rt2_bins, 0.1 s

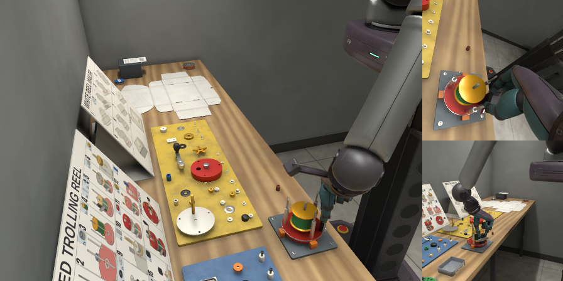R 311 266 79, 2 0 -100, -40 -92 -1, 9, tips 15 30 125, 15 65 125, 7 44 64, -10 42 57, -22 42 52. Base. Camera 629 773 614, -11 -84 -53, -99 15 -3

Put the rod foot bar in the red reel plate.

0 128 128 128 128 128 128 225 128 126 128 128 130 128 128 128 128 128 128 128 128 128 128 128 128 128
